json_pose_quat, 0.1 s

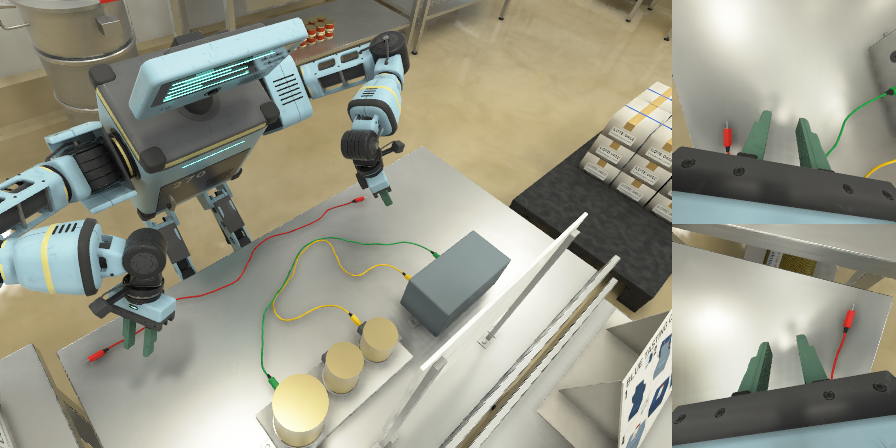R 454 -352 951, 22 -40 -89, -88 -48 0, 32. L 461 338 950, 24 41 -88, 87 -49 1, 32. Base. Camera 927 -358 1767, -44 48 -76, 66 75 9
{"right": {"position": [0.454, -0.352, 0.951], "rotation": [0.120, 0.836, -0.497, 0.201], "gripper": 0.032}, "left": {"position": [0.461, 0.338, 0.950], "rotation": [0.120, -0.835, -0.492, -0.213], "gripper": 0.032}, "base": [0.000, 0.000, 0.000]}

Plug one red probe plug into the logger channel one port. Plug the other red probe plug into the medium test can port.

{"right": {"position": [0.425, -0.376, 0.948], "rotation": [0.137, 0.794, -0.560, 0.192]}, "left": {"position": [0.434, 0.339, 0.945], "rotation": [0.138, -0.795, -0.555, -0.199]}}
